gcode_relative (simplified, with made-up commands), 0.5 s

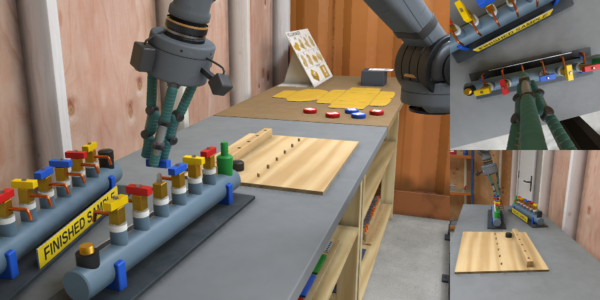R 614 325 167, 32 -2 -95, 45 -88 17, 17. Base. Camera 176 1027 397, 39 -88 -27, -92 -40 -2

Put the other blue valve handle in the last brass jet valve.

G91 G1 X-0.9 Y1.8 Z-1.0 A0.1 B-0.3 C0.0 S0.0
